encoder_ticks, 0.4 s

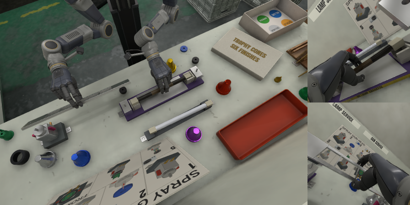R joints 62 -11 -18 118 65 -60 -63, 458 -294 166, 70 12 -71, 70 12 71, 56, tips 14 11 124, 23 82 126, 6 81 125, -11 43 56, -22 42 51. L joints 4 -3 -47 105 -51 -65 61, 452 42 59, 41 3 -91, -89 -19 -41, 30, tips 15 -24 124, 24 -69 126, 6 -70 125, -10 -40 67, -21 -39 60. Torso joints 704. Base. Camera 785 -64 697, -40 7 -92, 30 95 -5
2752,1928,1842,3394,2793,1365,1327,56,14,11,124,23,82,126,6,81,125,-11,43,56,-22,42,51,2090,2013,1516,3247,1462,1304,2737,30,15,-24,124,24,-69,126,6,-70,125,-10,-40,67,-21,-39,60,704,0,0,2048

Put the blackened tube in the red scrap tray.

2752,1928,1842,3395,2792,1365,1328,41,15,27,123,24,76,125,6,74,123,-11,43,56,-22,42,51,2087,1986,1521,3248,1399,1342,2778,30,15,-24,124,24,-69,126,6,-70,125,-11,-40,66,-21,-39,60,704,0,0,2048
